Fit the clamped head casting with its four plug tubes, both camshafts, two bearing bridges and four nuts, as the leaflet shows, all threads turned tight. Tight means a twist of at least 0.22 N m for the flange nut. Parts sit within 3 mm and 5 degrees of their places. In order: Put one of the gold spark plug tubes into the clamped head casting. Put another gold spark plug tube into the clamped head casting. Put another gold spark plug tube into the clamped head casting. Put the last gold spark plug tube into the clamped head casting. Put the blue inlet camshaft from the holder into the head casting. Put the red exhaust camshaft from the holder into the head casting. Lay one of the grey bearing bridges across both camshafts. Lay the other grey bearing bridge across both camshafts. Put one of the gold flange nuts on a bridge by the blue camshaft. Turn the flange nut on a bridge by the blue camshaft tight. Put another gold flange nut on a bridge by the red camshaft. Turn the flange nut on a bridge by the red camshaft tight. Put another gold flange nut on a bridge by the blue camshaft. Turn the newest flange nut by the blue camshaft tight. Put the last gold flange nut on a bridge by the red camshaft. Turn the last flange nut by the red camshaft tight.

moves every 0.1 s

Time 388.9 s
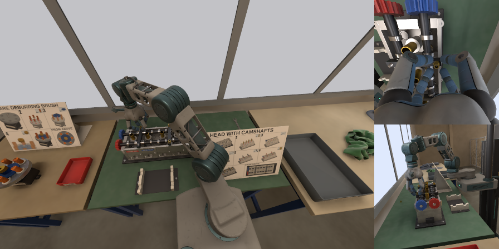C550 R431644366500600500565500576029t500476657i525500658m500524657r476500657e488567324 E494549

R501500500500445500500
R500500500500445500500e504506504
R500500500499444500500
R501500500499444500500t500501500i499500500
R500500500500444500500t500506497i490500496m500491496r509500496
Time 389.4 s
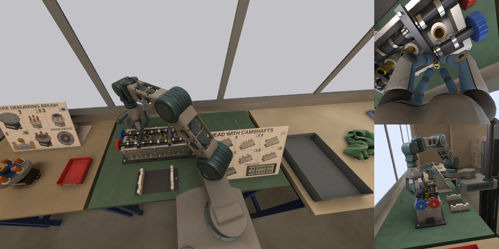C550 R431643366500600500466500594029t500476657i525500658m500524657r476500657e490569326 E494549

R500500500500444500500t500503500i497500500m500497500r503500500
R500500500500445500500t500508497i487500495m500487495r512500495
R500500500500445500500t500513493i479500488m500479489r521500489
R500500500500444500500t500502499i496500498m500496499r503500499
R500500500500444500500t500494504i508500504m500508504r492500505
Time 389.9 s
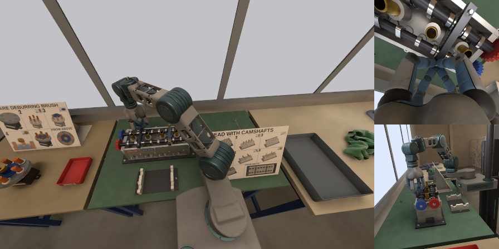C550 R431643366500600500400500507009t500485654i514500654m500514654r487500653e491570326 E494549

R501500500500444500500t500492505i510500505m500510505r490500505
R501500500500444500500i510500504m500509504r491500504e502506503
R500500499500445500500t500498500i503500501m500503501r497500501
R500500500500445500500t500501500
R499500500500444500500t500501499i498500499m500499499
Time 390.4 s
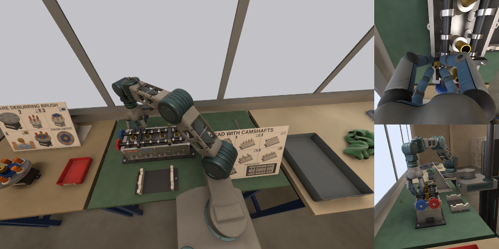C550 R431643366500600500444500417026t500478658i523500658m500523658r477500658e492572328 E494549

R500500500500444500500
R501500500500444500500m500499500r501500500
R500501500500444500500t500505500i495500500m500495500r506500500
R500501500500444500500
R500500500500448500500t500505500i495500500m500495500r506500499
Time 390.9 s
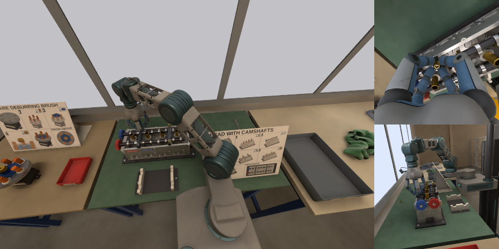C550 R431643366500600500536500407020t500481657i520500657m500520657r480500658e492574328 E494549

R501500500500468500500t500505500i495500500m500495500r506500499
Rt500505500i495500500m500495500r506500500
Rt500501500i495500500m500495500r502500500
R500501500500500500500t500505497i493500496m500493496r507500496
Rt500516490i477500486m500477486r523500485
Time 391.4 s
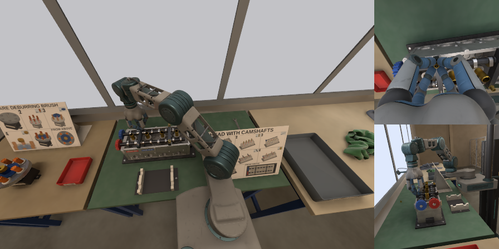C550 R431643366500600500568500427011t500484658i515500658m500515658r485500658e492574328 E494549

R500501500500504500500t500526483i465500473m500465473r537500472
R500500500501524500500t500522486i469500478m500469478r532500477
R500500500501544500500t500519489i472500481m500472481r529500481
R500500500500554500500t500520487i471500479m500470479r530500478
R500500500500556500500t500523486i467500476m500467476r534500475e501500500
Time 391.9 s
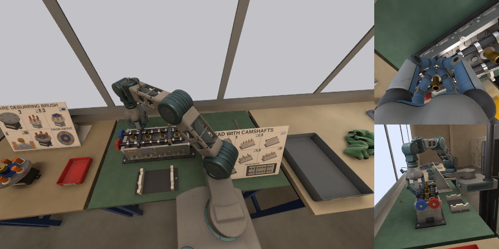C550 R431644366500600500521500402007t500487656i513500657m500513657r487500657e491573328 E494549

R500500500500556500500t500526483i464500471m500464471r537500470
R500500500500556500500t500527482i462500470m500462469r539500469
R500500500500556500500
R500499500501556500500
R500499500500556500500
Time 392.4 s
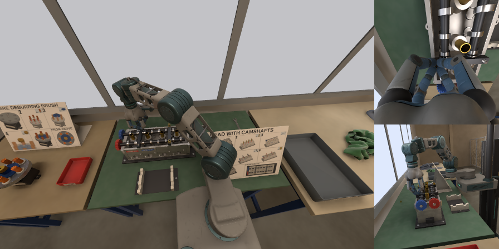C550 R431644366500600500433500426007t500487656i513500656m500513656r487500657e491571327 E494549

R500500500500556500500
R500500500500556500500
R500499500500556500500e499499500
R500499500500556500500
R500499500500556500500
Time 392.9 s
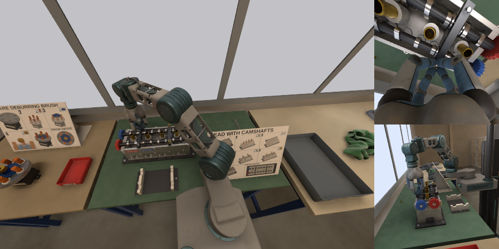C550 R431644366500600500405500532007t500487656i513500656m500513656r487500657e491570326 E494549

R500499500500556500500
R500499500500556500500
R500499500500556500500
R500499500500556500500
R500499500500556500500e500499500
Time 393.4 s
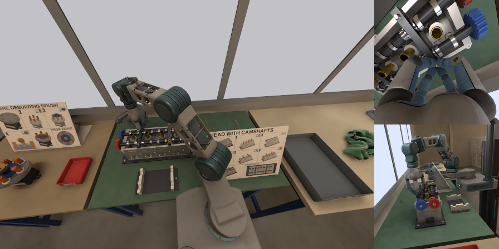C550 R431644366500600500481500598006t500487656i513500656m500513657r487500657e489568325 E494549

R500499500500556500500
R500499500501556500500
R500499499501556500500t500522487i468499477m499468476r532499476
R500499500500556501500t500521487i469499478m499468477r532499477
R500500500500556501500t500524485i466499474m499464472r535499473
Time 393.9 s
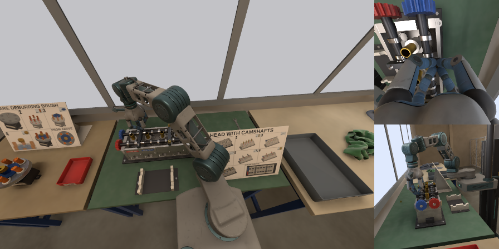C550 R431644366500600500568500573008t500487657i513500656m500513657r487500657e488567324 E494549

R500500500500557500500t500519489i472499481m499470480r529499480
R500500500500557500500t500515491i477500485m499477485r524500484
R499500500500556500500t500506497i491500495m500493496r509500495
R499500500500552500500t500500499i501500500m500502501r499500500
R499500500500533500500t500498500i503500500m500503500r497500500
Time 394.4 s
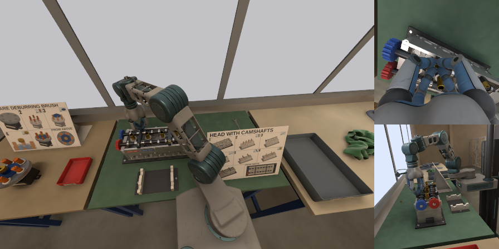C550 R431644366500600500595500469010t500485657i514500657m500515657r486500657e487565323 E494549

R500500500500513500500t500495500i505500500m500504500r494500500
Rt500494500i506500500m500505499r493500500
Rm500506499
R501500500500495499500m500504500
R501499500500476500500t500499501m500502501
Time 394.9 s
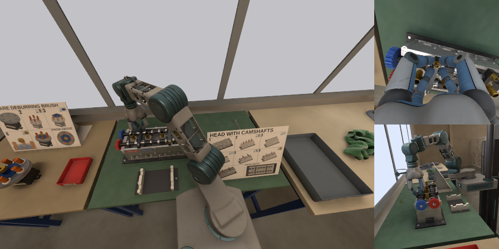C550 R431644366500600500592500461023t500479657i521500657m500521657r479500657e486565322 E494549

R500499500500456500500m500500501e505504504
R500499501500446500500
R500499501500444500500
R500500499500444500500
R501500499500444500500
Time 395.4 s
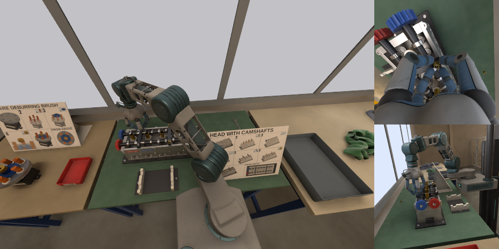C550 R431643366501600500585499552024t500478658i522500657m500521658r479500657e488567324 E494549

R501500500500444500500
R500501501499445500500t500506500i495500500m500495500r504500501
R499501500499445500500
R500501500500448500500t500506500m500495500r504500500
R501501500500467500500t500506500i495500500m500495500r506500500
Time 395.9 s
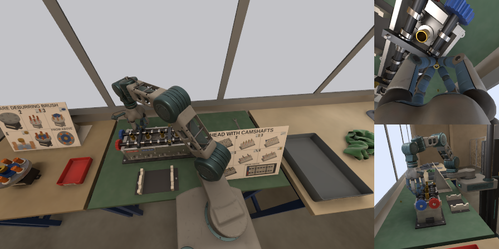C550 R431644366500600500499500600014t500484658i517500657m500517658r482500658e489568325 E494549

Rt500501500i495500500m500495500r506500500
Rt500499500i495500500m500499500
Ri498500500m500500499r500500499
R500501500500504500500t500513494i485500492m500483491r516500491
R500501500500524500500t500523487i470500479m500467479r531500479
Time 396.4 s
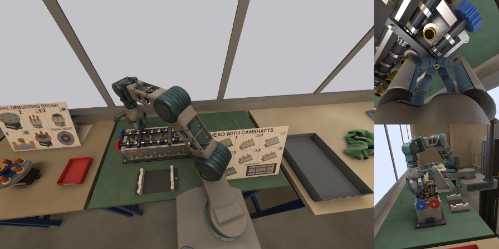C550 R431644366500600500491500600011t500486657i514500658m500516658r485500658e489568325 E494549

R500500501500545500500t500530480i460500467m500458467r541500467
R500500501500554500500t500528481e500499500
R501500501500556500500t500526482
R503500503500558500500t500523484i463500469m500456465
R503500503500558500500t500522485
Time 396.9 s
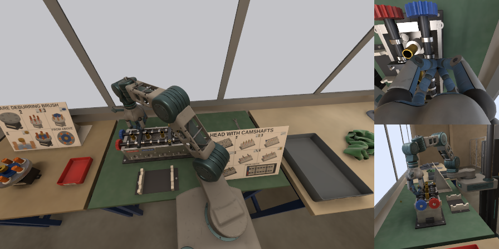C550 R430644366500600500575500566007t500491655i512500656m500517659r487500657e488567324 E494549

R504500502500558500500
R503500501500554500500i464501470m500456464
R505500501500534500500
Rt500519487i464501470r537501469
R506500500499503500500i464501471r538501469
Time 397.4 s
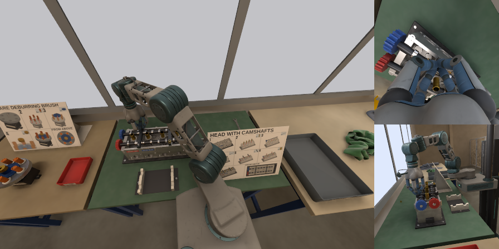C550 R430644366500600501600500501006t500493654i511500656m500518659r489500656e487566323 E494549

Ri464502471r538502469
Rt500518488i464502470r538502469
Rt500514491i472502479m500463474r530502478
Rt500505497i490501494m500486493r511501494
Rt500499500i501500500m500501500r499500500
R506500500t500497500i503500500m500503500r497500500
Rt500496500i504500500m500505500r495500500
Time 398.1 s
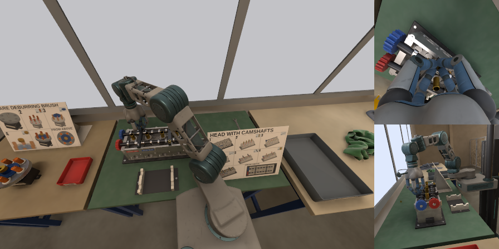C550 R430644366499600500600501500009t500491655i513500657m500519659r487500657e488566323 E494549

Rt500491501i507500500m500505499r493500500
Rt500490502i507500500m500502499r492500500
Rt500490502m500500499r495500501
R500500499500496500500t500495501i502500500m500498499r498500500
R499499499500476500500t500499500
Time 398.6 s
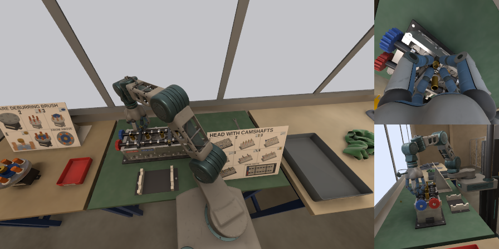C550 R431644366500600500600500501027t500477657i522500657m500523658r478500657e488566323 E494549

R499499499500455500500t500502500
R500499500500446500500
R501500501500444500500i500500501
R501500501500444500500e504506505
R500500500500445500500
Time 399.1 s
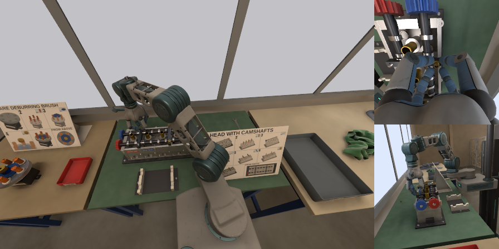C550 R431644366500600500565500576024t500479657i522500657m500522658r478500657e489567325 E494549

R500500500500445500500
R500501499500444500500t500505501i494500500m500494500r504500501
R500501500500444500500t500505501
R500500501499448500500t500505500i494500500r504500500
R500501501499468500500t500506500i494500500m500494500r506500500
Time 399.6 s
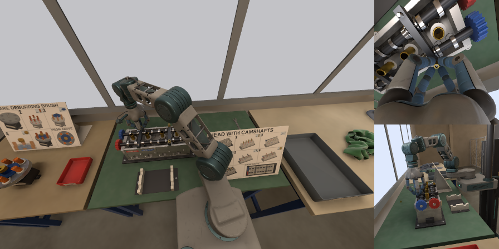C550 R431643366500600500467500594015t500483658i518500658m500517658r481500658e490569326 E494549

R500501500500489500500t500506500i494500500m500494500r506500500
Rt500501500i496500500m500494500
Rt500506496i490500495m500491495r509500495
R500502500500504500500t500517489i474500483m500475483r525500484
R501501500500524500500t500527482i462500470m500463470r537500471
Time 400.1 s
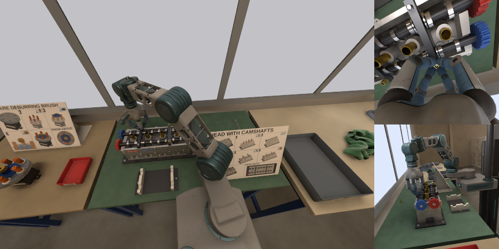C550 R431643366500600500450500587008t500486658i514500659m500513658r485500658e490569326 E494549

R501500500500545500500t500528480i460500466m500460466r540500467
R501500500500554500500m500461468r538500469
R501500501500556499500t500527481i463500469m500460467e499499499
R503500500500557499500t500526482i466500473r541500467
R504499499500557500500t500525483i467500474
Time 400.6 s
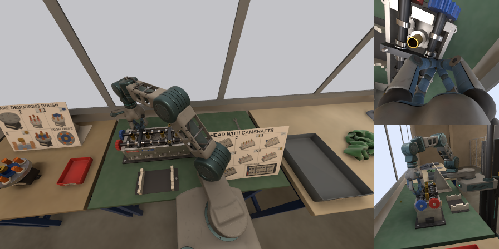C550 R430644366500600500541500591005t500488656i509500655m500513657r483500658e489568325 E494549

R504500499500558500500
R501500498500554500500i464500471m499464470r543500465
R499500498500534500500t500530481i465500472m499467473r539500469
Rt500530480m499466472r540500468
R500500496500502500500i468499475m499466473r541499467
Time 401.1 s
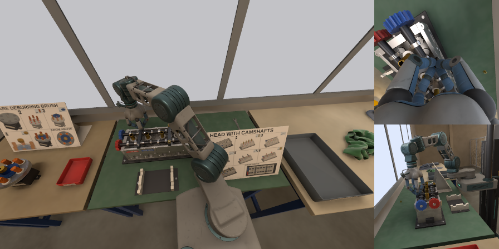C550 R431644367500600500591500541005t500486657i509500655m500510656r484500658e488567324 E494549

Rt500529481i468499475m499466473r542499467
Ri468499475m498466472r542499466
Rt500522487i475499483m499473481r534499477
Rt500508496i491500495m499490495r512500494
Rt500499500i501500500m500501500r499500500
Rt500497500i503500500m500503500r497500500
Rt500495499i504500499m500504499r495500499
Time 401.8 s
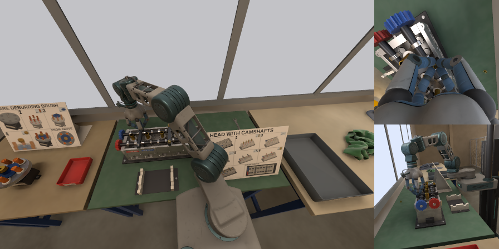C550 R431644367500600500592500540012t500483657i513500657m500514657r482500658e488567324 E494549

Rt500494500i509500500m500507500r494500500
Ri510500500m500508500r494500500
Rt500498501i509500501m500507501
R501500500i503500501m500503500
R501499501r500500501
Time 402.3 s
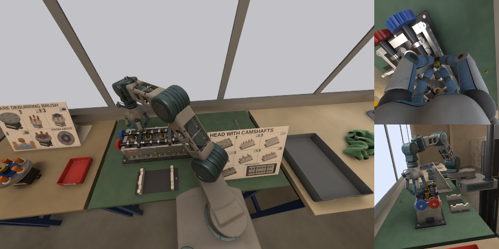C550 R431644366500600500591500541025t500478658i523500657m500522657r476500657e488566324 E494549

R501499501500497500500m500499500r501500500
R500499500500477500500r502500500
R500500500500456500500r502500500
R500500500500446500500
R500500500500444500500
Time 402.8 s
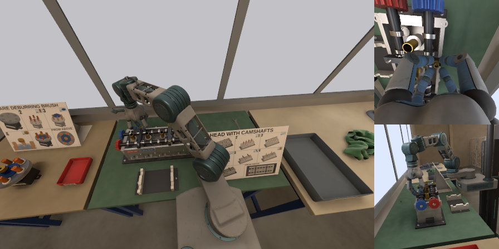C550 R431644366500600500548500588024t500478658i522500657m500521657r478500658e489567325 E494549

R500500499500444500500
R500501499500444500500t500505500i496500500m500496500r506500500e503506504
R500501500500444500500
R500500501499448500500t500505500i495500500m500496500r506500500
R500501500499468500500t500505500i495500500m500496500r506500500
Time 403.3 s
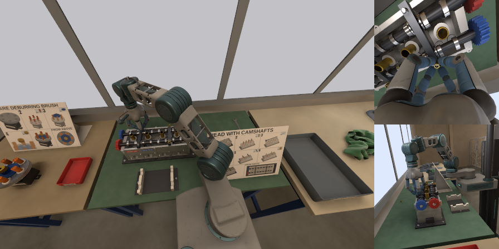C550 R431644366500600500453500588015t500484658i518500657m500518657r484500658e490569326 E494549

R500500500500489500500t500505500i495500500m500496500r506500500
Rt500505500i495500500m500496500r501500499
Rt500500499i500500499m500495500r500500499
R500501500500504500500t500507496i490500495m500491496r512500494
R500501500500523500500t500518489i474500484m500476484r529500483
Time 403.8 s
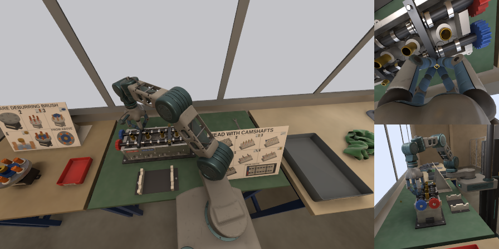C550 R431644366500600500451500587009t500486658i516500657m500514658r485500658e490569326 E494549

R500500500500544500500t500522487i469500479m500471479r534500478
R500500500500554500500t500522487i468500478m500470478r534500477
R500500501500556500500t500524485i466500475m500466474r536500474
R499500501501557500500t500526482i462500470m500462470r536500472
R497500502501557500500t500527481i458500466m500462469r536500471
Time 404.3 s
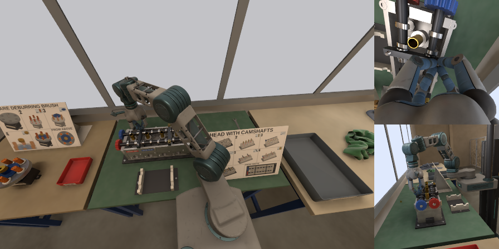C550 R431644366501600500542500591006t500489656i516500658m500514656r490500656e489567325 E494549

R498500503501557500500i458500467e498500499
R501500504500553500500t500522485m500459468r537500470
R504502504500534500500i463500470m500456466r539500467
R503505503500513500500i467500473m500459468r537500468
R503507503t500519487m500465473
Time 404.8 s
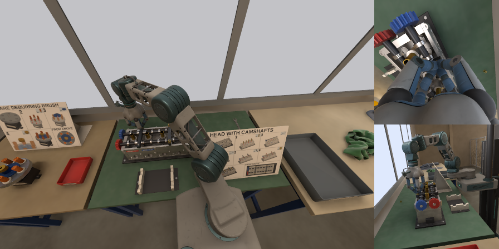C550 R430642366500600500591500541000t500495653i509500654m500511655r491500656e488566324 E494549

hold
R503506503m500465472
R503504503r538500468
R503501503t500519487m500466473
Rt500511492i475500482m500475482r528500479
R502501502t500495500i495500495m500495495r506500493
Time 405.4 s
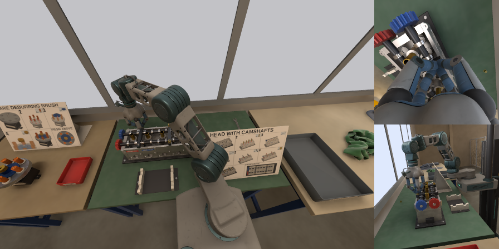C550 R431642366500600500591500541000t500494653i511500655m500510655r490500657e489566324 E494549

Rt500484504i510500501m500511502r489500500
R502501502t500483505i512500502m500513503r488500501
hold
hold
Rt500498501
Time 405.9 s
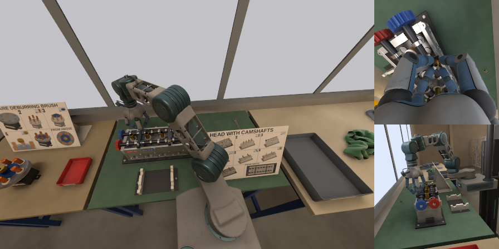C550 R431642366500600500591500540025t500478657i522500657m500522657r478500658e489566324 E494549

Rr499500500
hold
hold
hold
R500489500
R501479501501499500500t500499500i501500500m500502500r498500500
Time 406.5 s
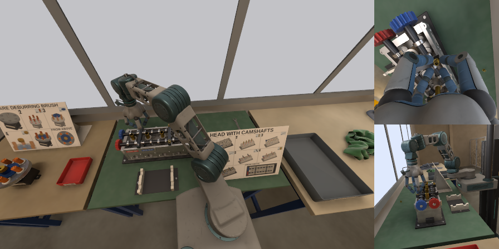C550 R431639366500600500591500541027t500477658i523500657m500523657r477500658e489566324 E494549

R506481505504491503500
R512491509508482507500i501500500r499500500
R518499514511479508500i501500500
R521504516513478507500
R523509518514476504500
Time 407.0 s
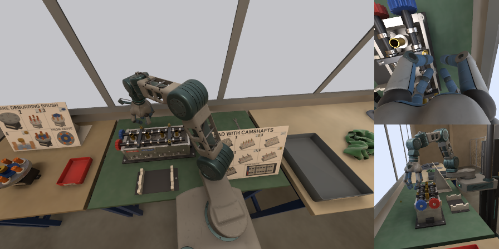C550 R437636372487598514575500566029t500476658i524500657m500524657r476500658e502559320 E494549

R527512521515474502500
R531515526514471498500
R535517529513468493500
R537518531511467490500
R538519532509466488500
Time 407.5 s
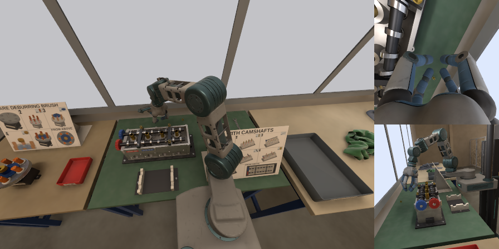C550 R456645389482594529521475595029t500476658i525500657m500524657r476500658e515557322 E494549

R538519532508466487500
R537519532507467486500
R537519532506467486500
R537519532504467486500
R535518530499469486500
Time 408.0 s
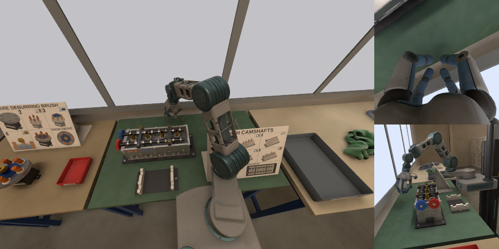C550 R475655405487595529461468586029t500476658i525500657m500524657r476500658e520562332 E494549

R531516527495471487500
R526515523491474489500
R523514520489478490500
R517512516490481492500
R512511512491485495500
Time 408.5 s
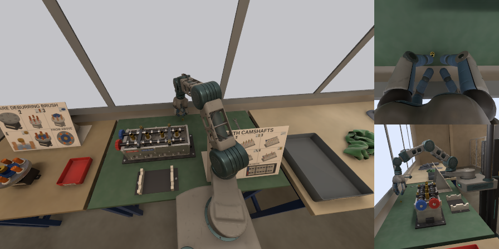C550 R489664417497600508420493559029t500476658i525500657m500524657r476500658e520575348 E494549

R510509509493489497500
R507509506495491498500
R504508504497493498500
R502506502498495499500
R500503501
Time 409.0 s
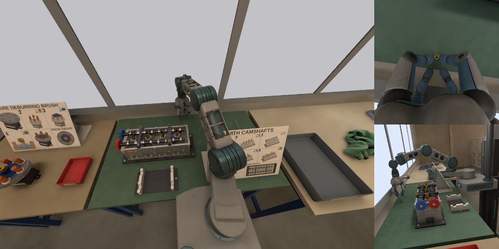C550 R492668419500600500412500548029t500476658i525500657m500524657r476500658e518584355 E494549

hold
R500500500
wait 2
R499508502t500501500i499500500m500499500r502500500
R499517503r501500500
R499524504
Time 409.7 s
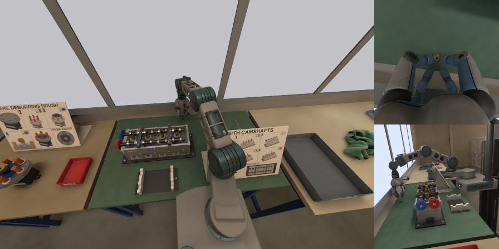C550 R492671420500600500412500548028t500476658i524500657m500524657r477500658e518586356 E494549

R500527503
R500524501
R499518500t500501500i499500500r501500500
R499511500t500504498i495500498m500495498r506500498
R500507500t500501500i499500500m500499500r501500500
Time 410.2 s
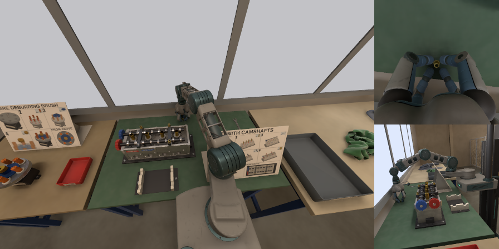C550 R492682421500600500412500548027t500477658i523500657m500524657r477500658e516592358 E494549

R500504500i499500500m500499500
Ri501500501m500501501
hold
Rt500503501i497500501m500497501r503500501
hold
Rt500504500i496500500m500496500r504500500
